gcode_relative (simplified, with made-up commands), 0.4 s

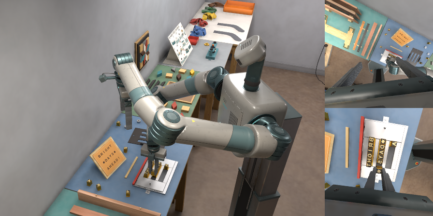R 419 -197 78, 0 1 -100, -84 55 0, 19. L 569 -103 544, 0 0 -100, 0 -100 0, 128. Base. Camera 729 989 1359, -23 -79 -57, -96 26 3

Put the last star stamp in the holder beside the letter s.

T1 G91 G1 X-0.6 Y0.1 Z-18.1 A-0.4 B0.2 C0.0 S0.3
